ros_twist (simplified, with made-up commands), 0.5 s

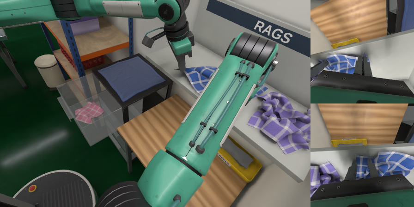R 835 -151 1216, 31 13 -94, -39 92 0, 31. L 774 19 1243, 33 -7 -94, 23 97 1, 2. Base. Camera 464 -350 1575, 34 56 -76, 90 -42 9

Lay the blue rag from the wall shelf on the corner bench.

right_twist: {linear: {x: 0.002, y: -0.001, z: 0.000}, angular: {x: 0.00, y: 0.00, z: 0.00}}
right_gripper: {position: 0.023}
left_twist: {linear: {x: 0.000, y: 0.000, z: 0.000}, angular: {x: 0.00, y: 0.00, z: 0.00}}
left_gripper: {position: 0.003}
cmd_vel: {linear: {x: 0.000, y: 0.000}, angular: {z: 0.000}}
